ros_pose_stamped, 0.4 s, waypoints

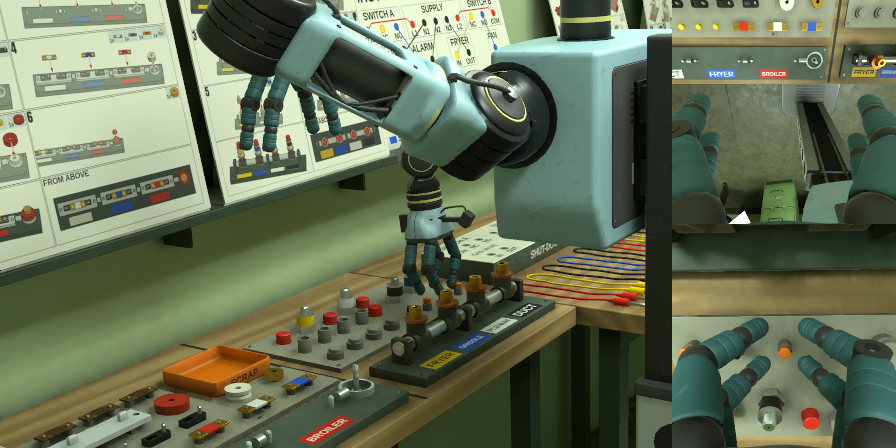R 458 -272 50, -11 0 -99, -1 100 0, 22, tips 19 -20 131, 19 19 131, -19 20 131, -19 -20 131. L 359 202 388, 0 0 -100, 0 -100 0, 112, tips 19 66 131, 19 -66 131, -19 -66 131, -19 66 131. Base. Camera -544 1279 597, 60 -77 -23, -79 -60 -5
right_pose: {position: {x: 0.4578, y: -0.2720, z: 0.0496}, orientation: {x: 0.004, y: -0.998, z: 0.001, w: 0.056}}
right_gripper: {position: 0.0225}
right_thumb: {thumb_x: 0.0188, thumb_y: -0.0197, thumb_z: 0.1309}
right_index: {index_x: 0.0186, index_y: 0.0190, index_z: 0.1306}
right_middle: {middle_x: -0.0186, middle_y: 0.0199, middle_z: 0.1309}
right_ring: {ring_x: -0.0186, ring_y: -0.0200, ring_z: 0.1314}
left_pose: {position: {x: 0.3590, y: 0.2021, z: 0.3884}, orientation: {x: 1.000, y: 0.001, z: 0.000, w: 0.000}}
left_gripper: {position: 0.1117}
left_thumb: {thumb_x: 0.0186, thumb_y: 0.0661, thumb_z: 0.1310}
left_index: {index_x: 0.0186, index_y: -0.0661, index_z: 0.1311}
left_middle: {middle_x: -0.0186, middle_y: -0.0661, middle_z: 0.1310}
left_ring: {ring_x: -0.0186, ring_y: 0.0662, ring_z: 0.1310}
base: {forward: 0.0000, left: 0.0000, turn_left: 0.000}

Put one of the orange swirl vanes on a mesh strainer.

right_pose: {position: {x: 0.4576, y: -0.2725, z: 0.0260}, orientation: {x: 0.004, y: -0.999, z: 0.001, w: 0.050}}
right_gripper: {position: 0.0229}
right_thumb: {thumb_x: 0.0187, thumb_y: -0.0199, thumb_z: 0.1310}
right_index: {index_x: 0.0186, index_y: 0.0193, index_z: 0.1307}
right_middle: {middle_x: -0.0186, middle_y: 0.0204, middle_z: 0.1312}
right_ring: {ring_x: -0.0186, ring_y: -0.0203, ring_z: 0.1314}
left_pose: {position: {x: 0.3590, y: 0.2021, z: 0.3883}, orientation: {x: 1.000, y: 0.001, z: 0.000, w: 0.000}}
